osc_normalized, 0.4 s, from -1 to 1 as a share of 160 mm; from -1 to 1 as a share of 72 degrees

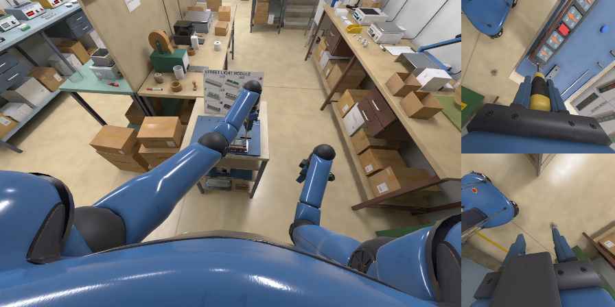R 466 -337 98, 0 0 -100, 83 -56 0, 56. L 678 -31 222, 1 0 -100, 90 44 1, 30. Base. Camera 99 6 845, 53 5 -84, 9 -100 0

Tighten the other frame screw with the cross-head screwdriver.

[0.000, 0.000, 0.000, 0.000, 0.000, 0.000, -0.20, 0.008, 0.005, 0.000, -0.004, 0.000, 0.702, 0.98, 0.000, 0.000, 0.000]
